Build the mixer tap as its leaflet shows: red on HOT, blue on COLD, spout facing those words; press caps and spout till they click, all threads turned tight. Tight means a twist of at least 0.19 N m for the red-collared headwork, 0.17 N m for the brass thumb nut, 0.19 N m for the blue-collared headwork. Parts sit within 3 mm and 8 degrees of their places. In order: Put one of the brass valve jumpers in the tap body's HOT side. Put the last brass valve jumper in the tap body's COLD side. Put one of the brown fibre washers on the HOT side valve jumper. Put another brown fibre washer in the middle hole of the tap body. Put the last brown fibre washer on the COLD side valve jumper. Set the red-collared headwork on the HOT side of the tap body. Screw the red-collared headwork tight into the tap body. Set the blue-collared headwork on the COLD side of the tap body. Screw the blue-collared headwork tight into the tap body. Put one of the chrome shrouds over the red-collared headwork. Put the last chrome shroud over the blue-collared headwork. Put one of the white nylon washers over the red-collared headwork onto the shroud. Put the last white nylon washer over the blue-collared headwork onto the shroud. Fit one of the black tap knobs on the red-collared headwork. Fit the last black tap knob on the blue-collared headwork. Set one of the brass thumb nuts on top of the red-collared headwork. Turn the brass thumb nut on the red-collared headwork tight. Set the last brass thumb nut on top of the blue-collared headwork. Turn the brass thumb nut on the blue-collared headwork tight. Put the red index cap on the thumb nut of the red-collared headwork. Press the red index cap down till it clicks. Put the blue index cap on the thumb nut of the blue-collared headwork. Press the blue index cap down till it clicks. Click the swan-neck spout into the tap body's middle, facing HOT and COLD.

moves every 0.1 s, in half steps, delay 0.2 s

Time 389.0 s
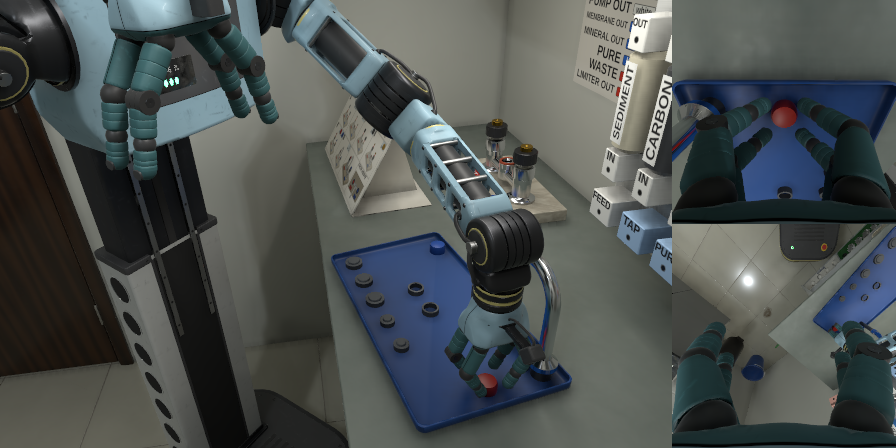C531 R469536352500600500561500580112t519434631i519566631m481566631r481434631e394478338 L543640375500600500404500472025t519521631i519480631m481479631r481521631e518562444

hold
hold
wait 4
L498498506
hold
hold
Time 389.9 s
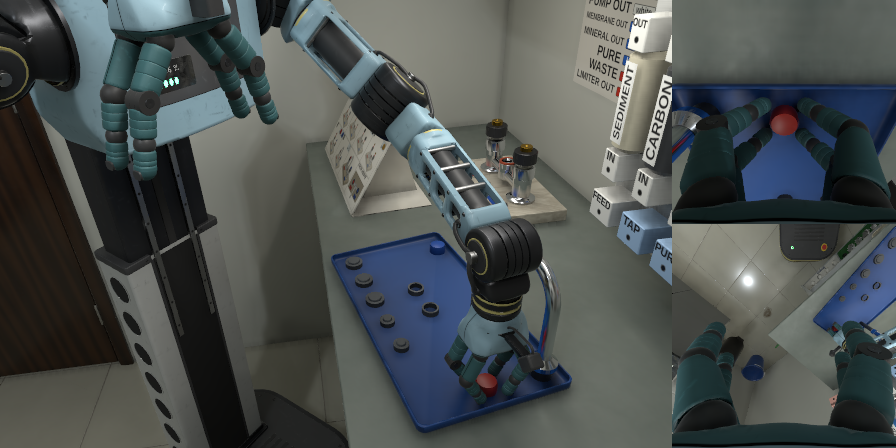C531 R469537352500600500561500580112t519434631i519566631m481566631r481434631e394478338 L543643375500600500404500472025t519521631i519480631m481479631r481521631e516562442

hold
hold
L499498504t500495500i500504500m500504500r500495500
hold
Lt500495500m500504500
Lt500495500i500504500m500504500r500495500
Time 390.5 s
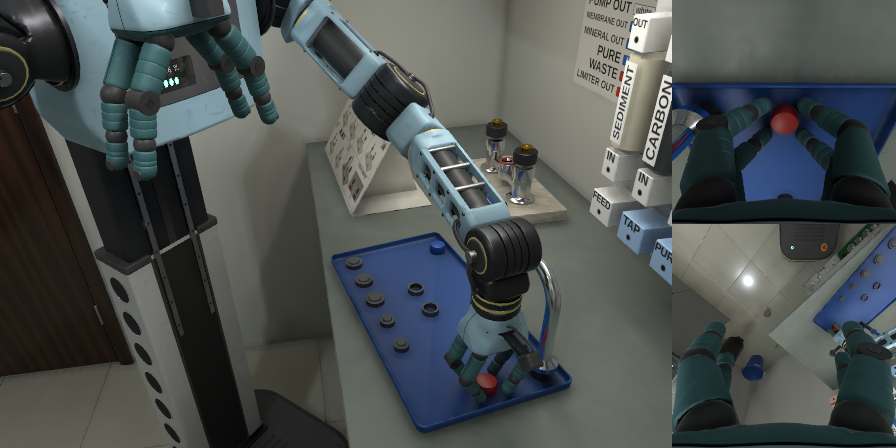C531 R469537352500600500561500580112t519434631i519566631m481566631r481434631e394478338 L543643375500600500404500472023t519520631i519480631m481480631r481520631e516562443

Lt500495500i500504500m500504500r500496500
Lt500495500m500504500r500495500
Li500504500m500504500r500496500
Lt500499500i500504500m500499500
Lt500498499i500502499m500503499r500497499
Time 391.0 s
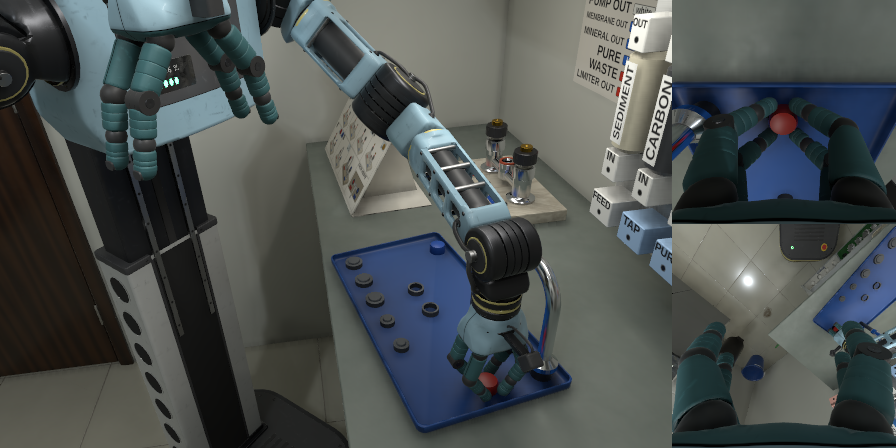C531 R469537352500600500561500580112t519434631i519566631m481566631r481434631e394478338 L543643375500600500404500472010t519512631i519486631m481486631r481513631e516562443

Lt500494498i500506498m500508497r500493497
Lt500493497i500509496m500511496r500490496
Lr500491496
L499484504i500506497
L498460506
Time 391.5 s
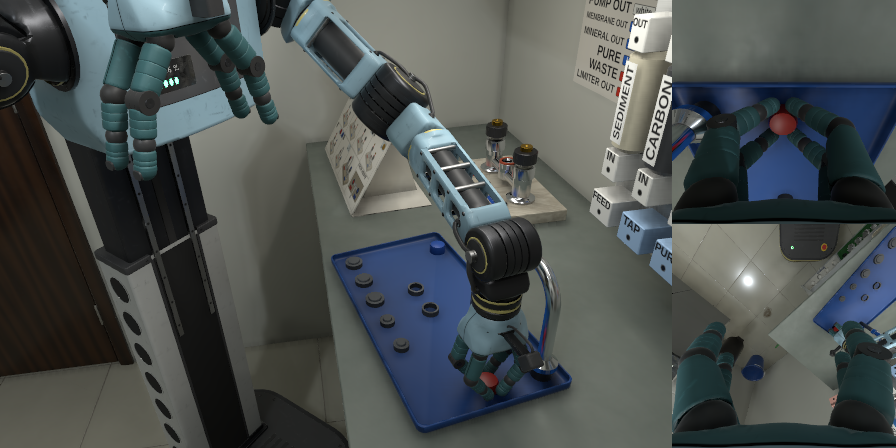C531 R469537352500600500561500580112t519434631i519566631m481566631r481434631e394478338 L543643376500600500404500472002t519508630i519489630m481487631r481511631e516562443

L499424512m500508497e532502540
L498388522e544498558
L500364544
L502352569500500500500
L504356597
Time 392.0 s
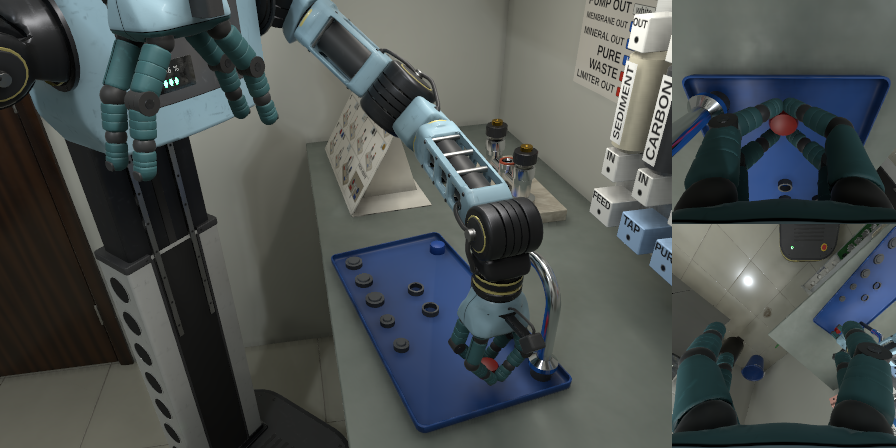C531 R469537352500600500561500580112t519434631i519566631m481566631r481434631e394478338 L543634376500600500404500472000t519506629i519492629m481488630r481510630e521563449

L506368622
L509384641
L513402657
L519418665
L521434672e516450658
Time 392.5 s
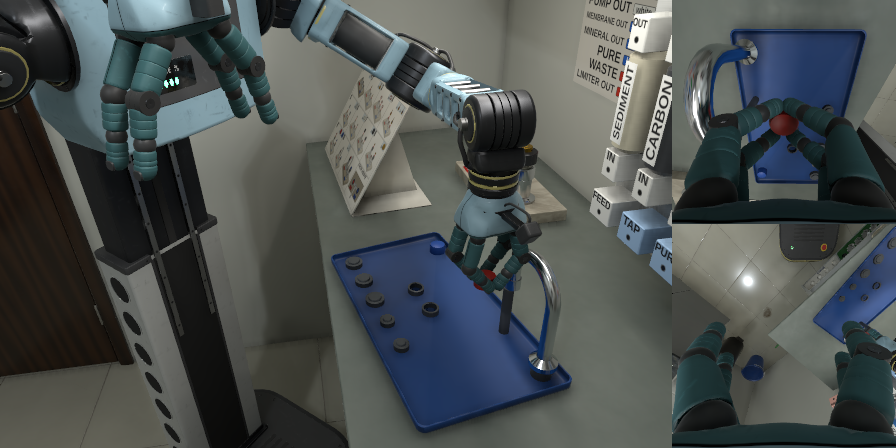C531 R469537352500600500561500580112t519434631i519566631m481566631r481434631e394478338 L544607394501600498404500472000t519506629i519492629m481489630r481510630e532560470

L524446675503492503500
L528456678503478503500
L531464679501454502500
L535472680501426502500
L536480676501400502500
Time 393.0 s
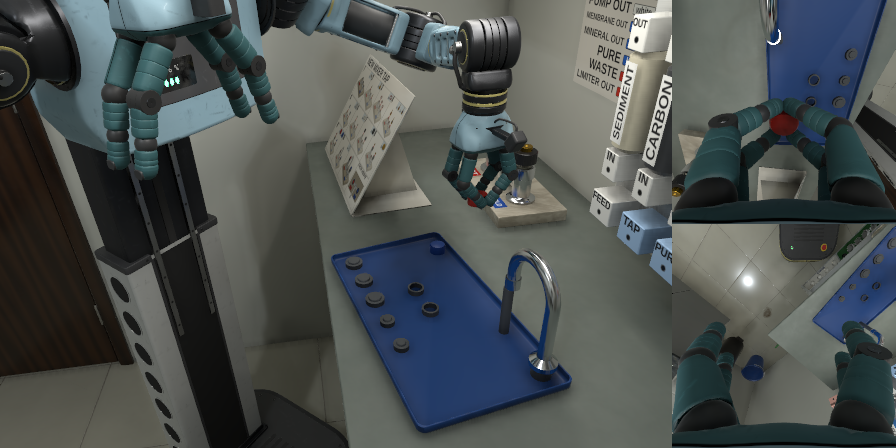C531 R469536353500600500561500580112t519434631i519566631m481566631r481434631e394478338 L549594426501600498405500469000t519506629i519492629m481489630r481510630e534551502

L536486670503378503500
L537490658504364501500
L537492645504358501500
L536496632502354501500
L536498624502354501500
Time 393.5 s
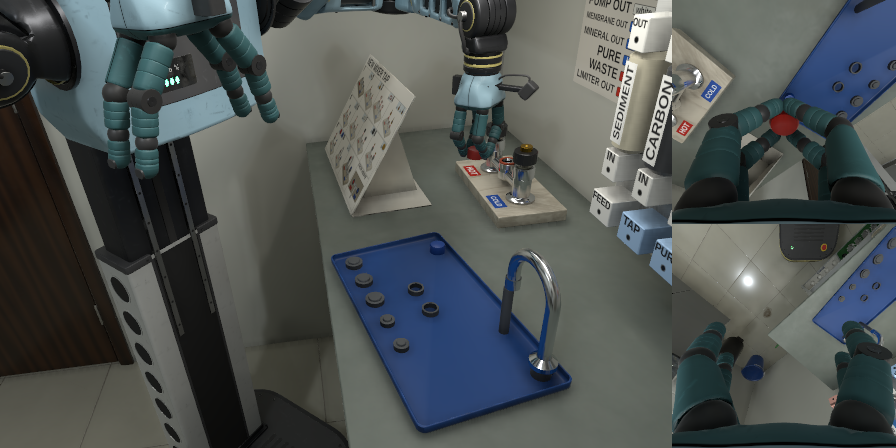C531 R469536353500600500561500580112t519434631i519566631m481566631r481434631e394478338 L556590460500600499443499418000t519506629i519492629m481489630r481510630e523528530

L536500618502354499500
L535502613502354499500
L535504607502354499500
L536506603501354498500
L535506599501354498500
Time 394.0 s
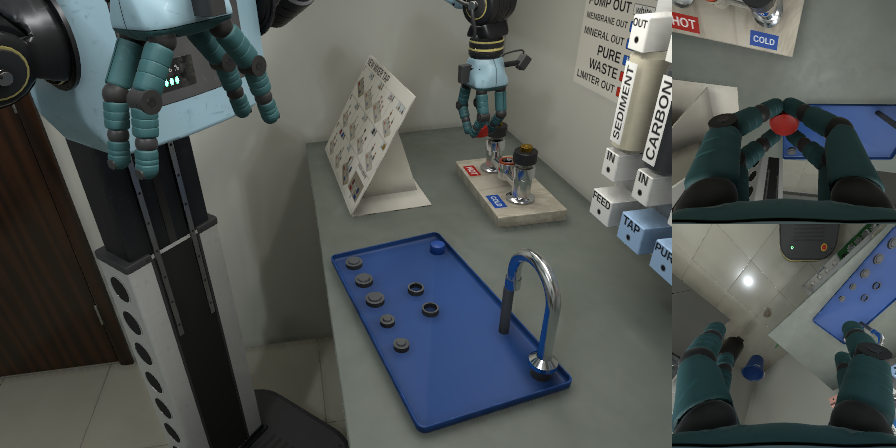C531 R469536353500600500561500580112t519434631i519566631m481566631r481434631e394478338 L563590485500600500538500407000t519506629i519492629m481489630r481510630e513509536

L535508597501356498500
L534508595502356501500
L535510593502356501500
L535510591502354501500
L537512591502354501500
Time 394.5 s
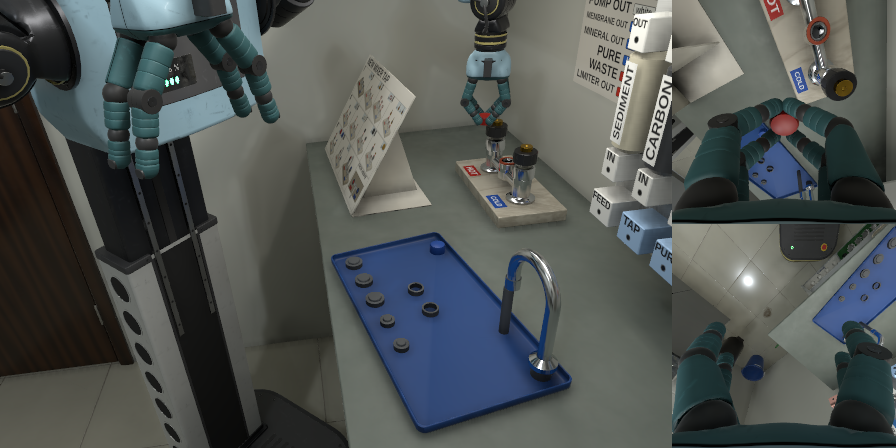C531 R469536353500600500561500580112t519434631i519566631m481566631r481434631e394478338 L570592504500600500598500480000t519506629i519492629m481489630r481510630e510503537

L537514591502354501500
L539516590502354499500
L539518590502354499500
L543520593502356499500
L542526588501370498500
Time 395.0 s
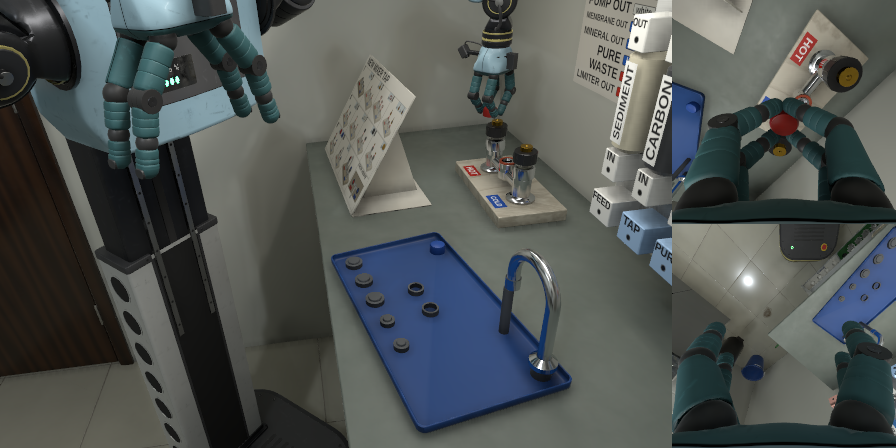C531 R469536353500600500561500580112t519434631i519566631m481566631r481434631e394478338 L578595522499600500570501571000t519506629i519492629m481489630r481510630e512505536

L542532582501398498500
L532530565502432499500
L520520541502462499500
hold
hold
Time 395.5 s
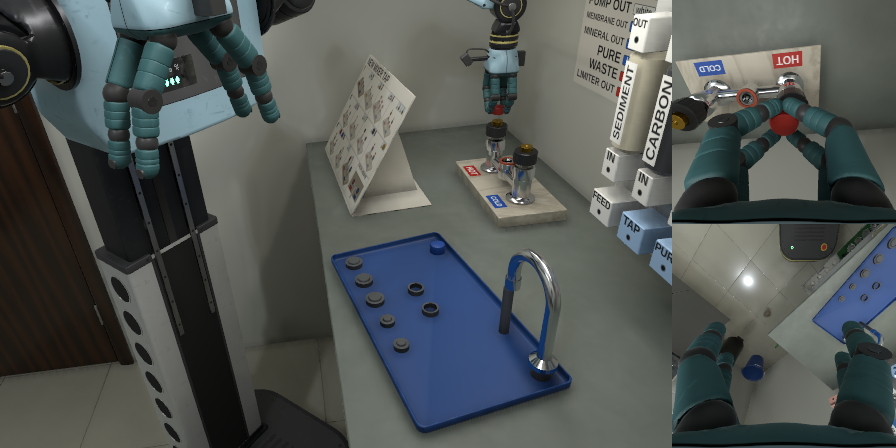C531 R469536353500600500561500580112t519434631i519566631m481566631r481434631e394478338 L587600539499600499497501600000t519506629i519492629m481489630r481510630e517514535

hold
hold
hold
hold
hold
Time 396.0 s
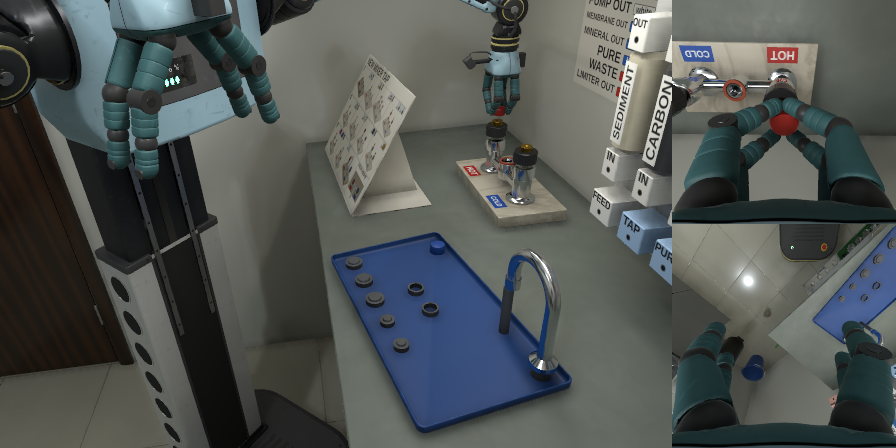C531 R469536353500600500561500580112t519434631i519566631m481566631r481434631e394478338 L588602541500600500489500599000t519506629i519492629m481489630r481510630e518516534

L495496496
hold
hold
L497498497
hold
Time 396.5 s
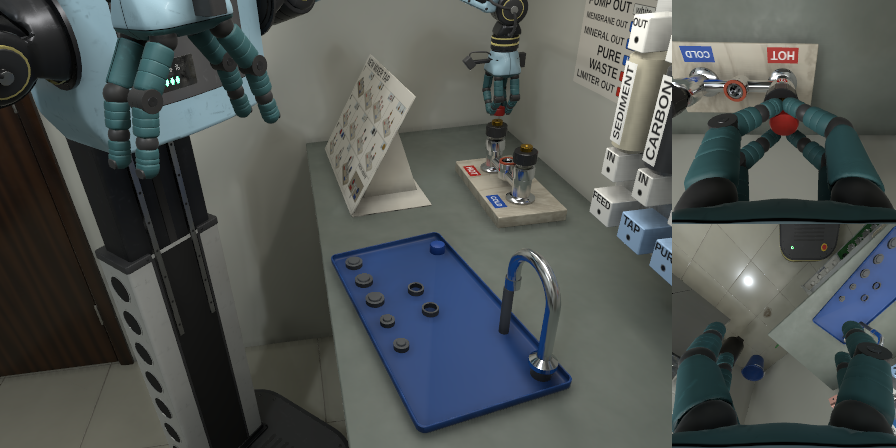C531 R469536353500600500561500580112t519434631i519566631m481566631r481434631e394478338 L588602541500600500489500599000t519506629i519492629m481489630r481510630e518516534

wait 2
L496510499
L497520497498500499500
L497526497
L497524497
L496520499
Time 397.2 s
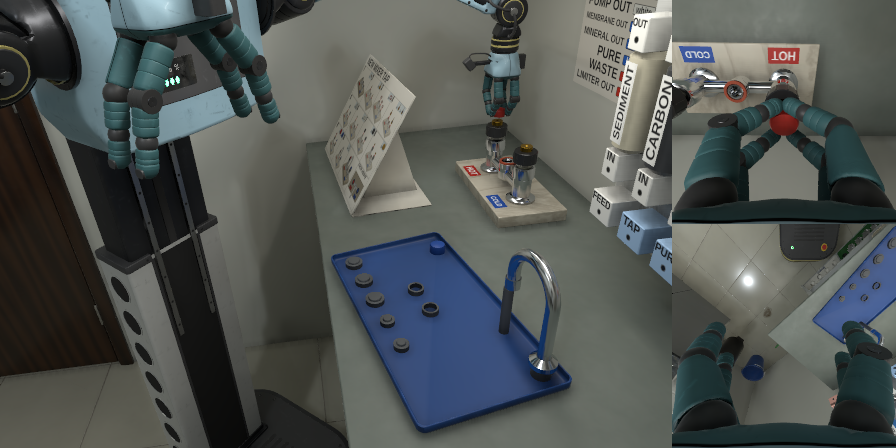C531 R469536353500600500561500580112t519434631i519566631m481566631r481434631e394478338 L588603541500600500489500599000t519506629i519492629m481489630r481510630e518517534

L496514499
L496508499
hold
hold
hold
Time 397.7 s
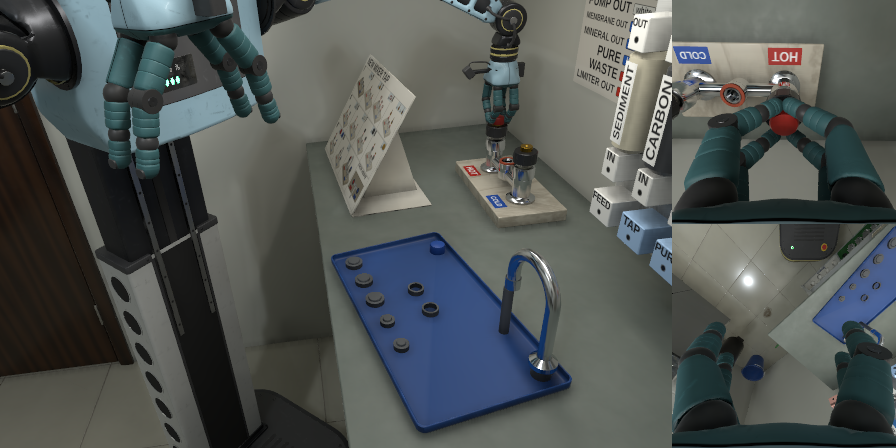C531 R469536353500600500561500580112t519434631i519566631m481566631r481434631e394478338 L588607541500600499489501599000t519506629i519492629m481489630r481510630e519519534

hold
Li500503499m500506497r500493497
Lt499502500i500500501m500503498r500497498
Lt499508501i500495501m500497500r500503500
Lt499510502i500492502m500495501r500506501
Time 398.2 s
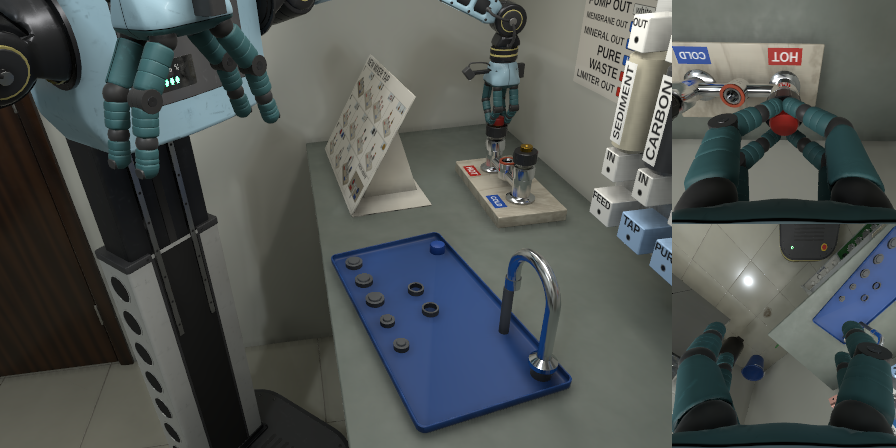C531 R469536353500600500561500580112t519434631i519566631m481566631r481434631e394478338 L588607541500600499489500599000t519506629i519491629m481489630r481510630e519519534

Lt499509502i500492502m500494501r500506501
Lt500506501i500494501m500495501r500505501
L498492501t500502500i500498500m500498500
L496474501r500501500
L496462499t500499500i500501500
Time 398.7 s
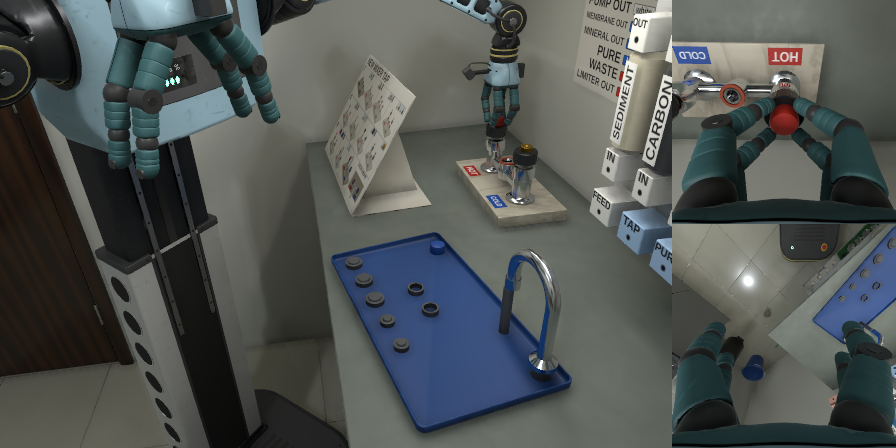C531 R469536353500600500561500580112t519434631i519566631m481566631r481434631e394478338 L588607541500600499489500599018t519517631i519483631m481483631r481517631e519519534

L496466499
L496478499
hold
hold
hold
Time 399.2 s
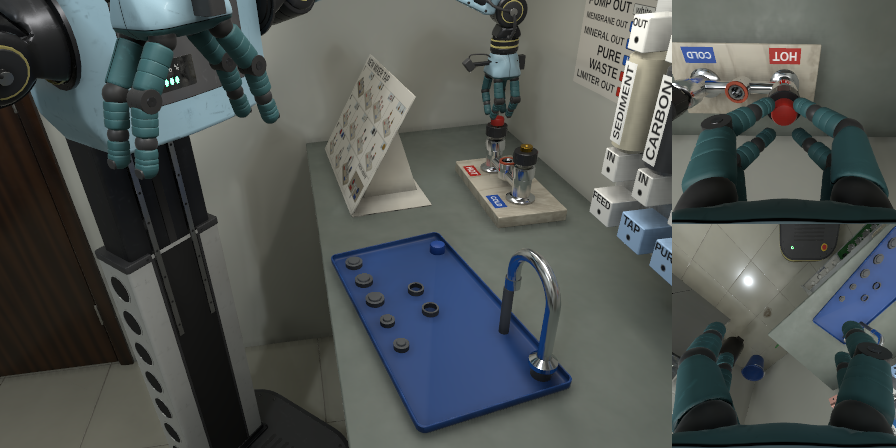C531 R469536353500600500561500580112t519434631i519566631m481566631r481434631e394478338 L588603541500600500489500599017t519517631i519483631m481483631r481517631e518516534

hold
L492498500t500495500i500505500m500504501r500495500
L486498498
L480498499t500495500i500505500m500504500r500495500
L476498497t500495500i500505500m500505500r500495500
L476498497t500495500i500505500m500506500r500495500e490484506
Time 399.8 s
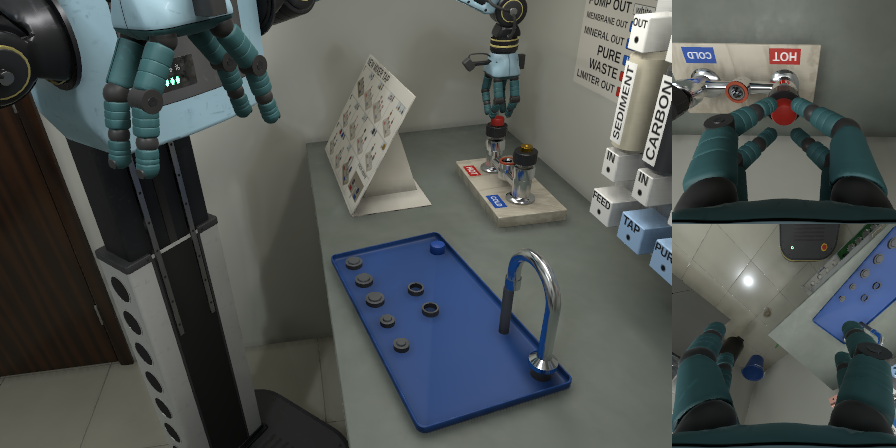C531 R469536353500600500561500580112t519434631i519566631m481566631r481434631e394478338 L587602541500600500489500599010t519513631i519486631m481486631r481514631e518515534

L478500498502500501500t500495500i500505500r500495500e488486505
L484500498t500495500i500505500m500505500r500495500e493494504
L490502499t500499499i500501499m500502499r500499499
L494506500t500489495i500516492m500517492r500484492
L496510501t500493497i500510496m500510496r500491496
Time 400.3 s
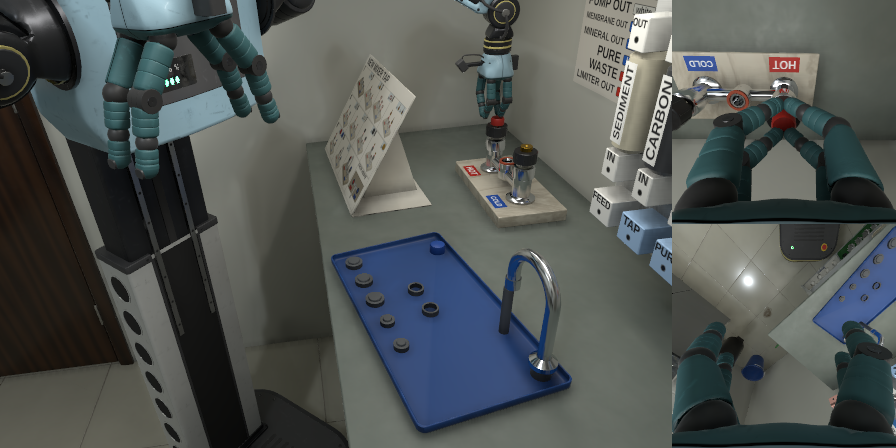C531 R469536353500600500561500580112t519434631i519566631m481566631r481434631e394478338 L584603540500600500489500599000t519507631i519492631m481492631r481507631e516512535

L496514499t500490496i500515493m500515493r500486493
L496520499t500497499i500505498m500504498r500496498
L496524499t500498499m500503499r500496499
L498528501i500504498r500497499
L498530501m500502499
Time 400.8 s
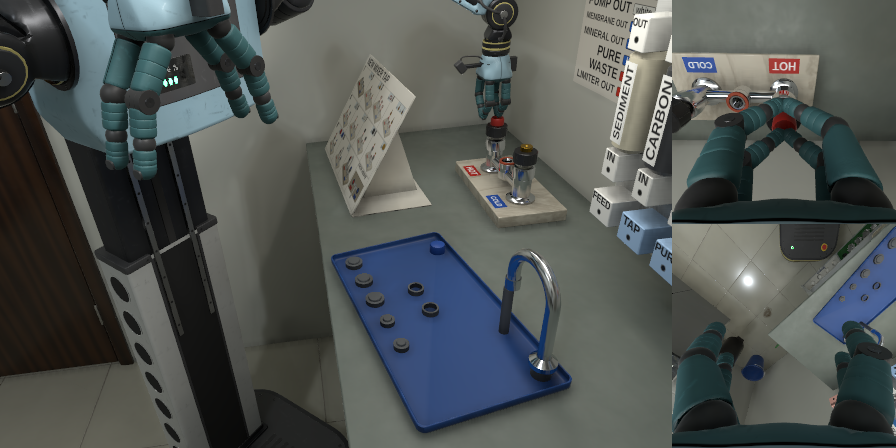C531 R469536352500600500561500580112t519434631i519566631m481566631r481434631e394477338 L583603540500600501489500599000t519505631i519494631m481495630r481506630e516512535

L498532501r500497499
Lm500501500r500498500
Lt500498499m500501500r500498500
hold
Li500504498r500499500
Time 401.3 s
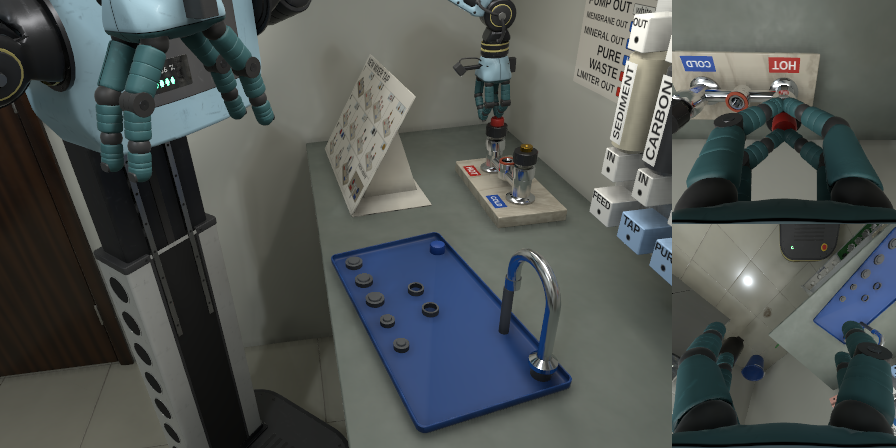C531 R468537352500600500561499580112t519434631i519566631m481566631r481434631e394477338 L583604540502600501489499599000t519506631i519493631m481495629r481506629e516513535

Lm500500501
Lm500500501
Lt500498499m500499501r500500501
L499518502t500504499i500498499m500493502r500505502
L498506501t500514500i500487500m500482503r500516503
L498496501t500520501i500481501m500475504r500523504
L498488501i500483501m500474504r500525504
L497486503t500509500m500485501r500525504
Lm500495500r500508501
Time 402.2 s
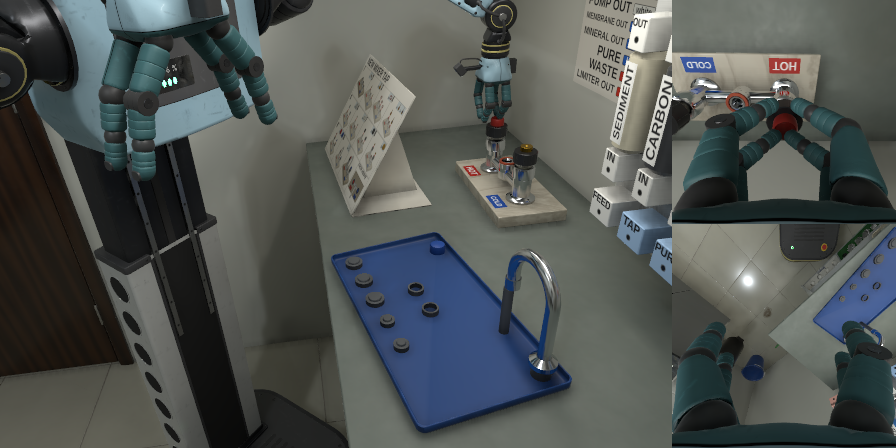C531 R469537352500600500561500580112t519434631i519566631m481566631r481434631e394478338 L583604540501600501489499599018t519518631i519484631m481484630r481510627e516512535

Lm500501500r500501500
Lr500497500
L498500499t500499500m500502500r500497500
L498506499i500501500m500502500r500497500
L498512499
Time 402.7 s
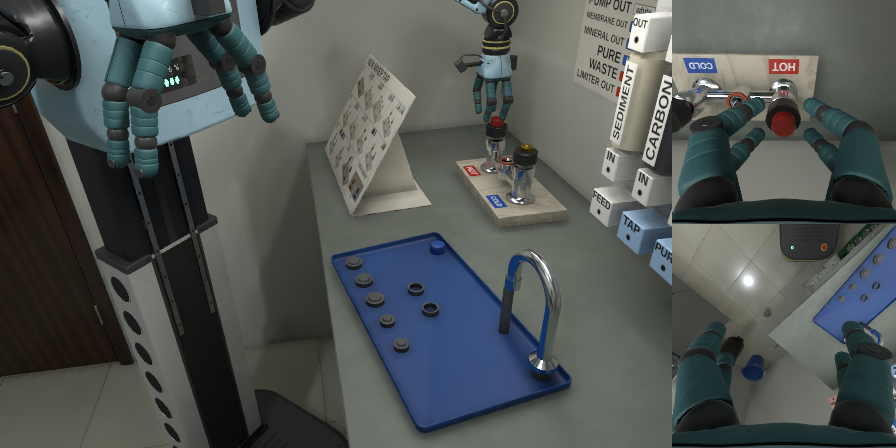C531 R469536353500600500561500580112t519434631i519566631m481566631r481434631e394478338 L583603540500600500489500599037t519527631i519473631m481471631r481530631e516511535

L496516501r500498500
L496520501m500501500
L496520501
L498514499m500501500r500499500
Lm500501500
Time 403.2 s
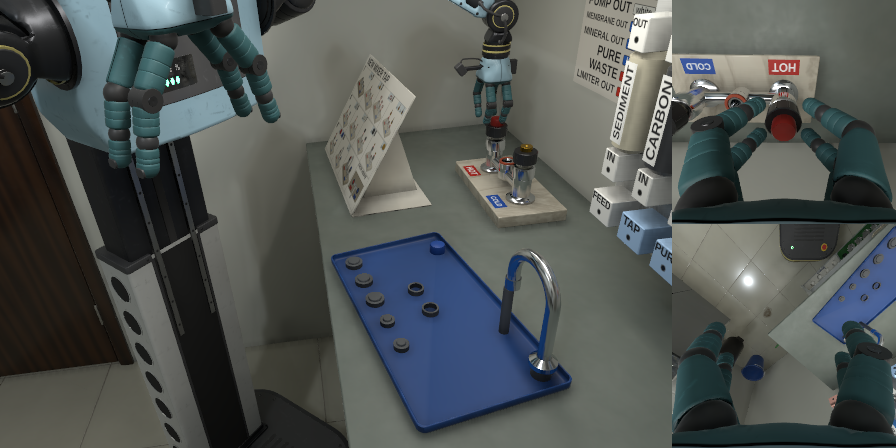C531 R469536353500600500561500580112t519434631i519566631m481566631r481434631e394478338 L583605540499600500489500599035t519526631i519474631m481473631r481527631e516513535

hold
hold
hold
Lt500495500i500505500m500505500r500495500
hold
Lt500499500i500502500m500501500r500499500
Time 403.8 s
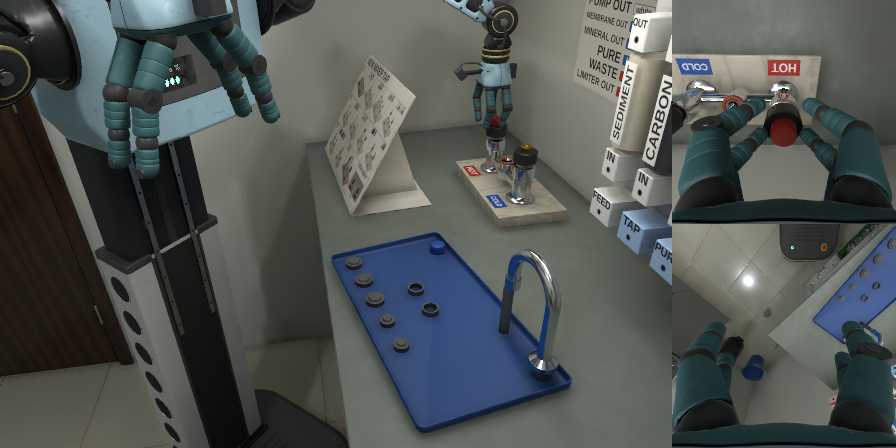C531 R469536353500600500561500580112t519434631i519566631m481566631r481434631e394478338 L583607540500600500489500599035t519526631i519474631m481474631r481526631e517514535

Lt500492497i500513496m500512496r500487496
Lt500485495i500523491m500523491r500476491
L496496499t500483493i500526488m500527488r500472488
L496490499t500506503i500492503m500500501r500500501
L496484499t500512504m500500501
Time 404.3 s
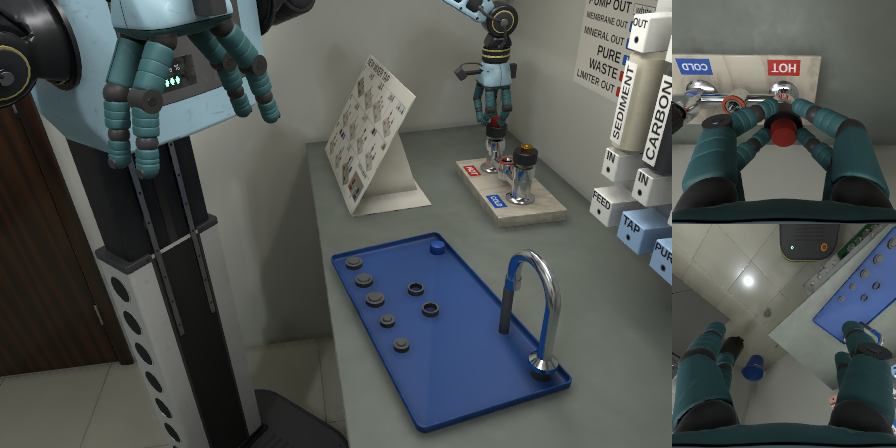C531 R469536353500600500561500580112t519434631i519566631m481566631r481434631e394478338 L583607540499600500489500599003t519512628i519492627m481479630r481521631e517514535

L498476499
L498468499t500504501m500502500
L498464499r500498499
L496472499
L496484499i500499500
